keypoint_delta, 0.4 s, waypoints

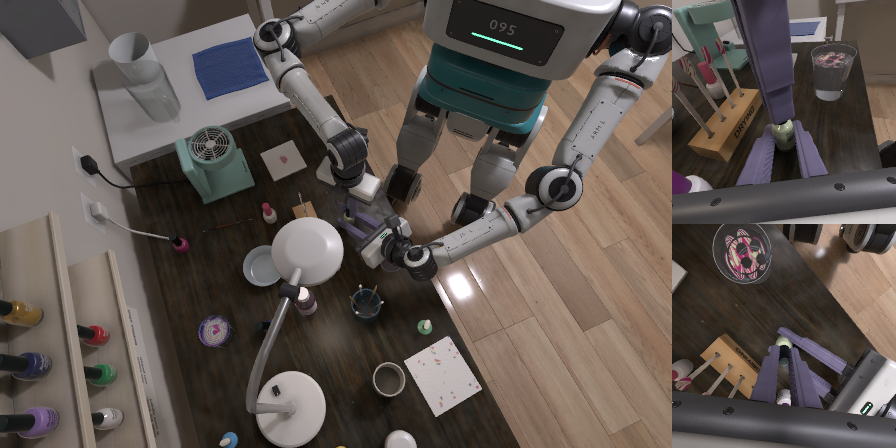R -4 913 438, 0 100 0, 88 0 -47, 15. L -7 973 442, -59 50 64, 73 0 68, 27. Base. Camera 994, -4 91 40, 100 4 0

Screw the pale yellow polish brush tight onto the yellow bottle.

R500500500523500510478500489 L500500500493500493507500507 B500500500
